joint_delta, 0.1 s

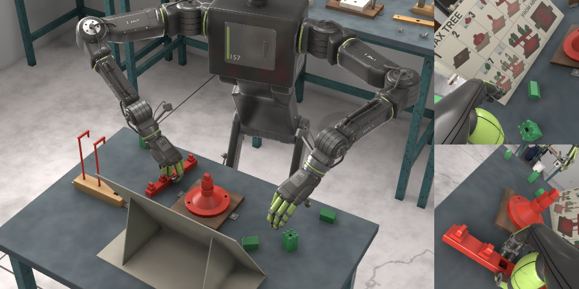R joints 94 53 -124 112 92 -24 -18, 409 -146 21, 0 0 -100, 35 94 0, 21, tips 15 27 124, 23 63 125, 6 63 125, -10 40 65, -21 40 59. L joints 91 56 -98 87 98 -47 -12, 565 259 132, -1 1 -100, -76 65 1, 96, tips 15 12 123, 21 -106 124, 4 -106 125, -13 -107 122, -28 -104 102. Torso joints 468. Base. Camera 1808 512 1327, -74 -27 -61, -34 94 -1

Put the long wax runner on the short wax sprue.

R508504503506504492501484t502524492i499489496m499488495r500500498l501500498 B500500500
